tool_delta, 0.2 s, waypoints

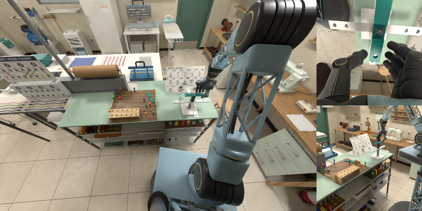R 386 704 627, 0 100 -4, -7 3 100, 48, tips 0 -17 177, 30 55 178, 0 55 179, -30 55 179. Base. Camera 1848, 0 81 59, 100 0 0

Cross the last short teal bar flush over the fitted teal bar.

R500500500500500500492t500506498i500497500m500498500r500498500
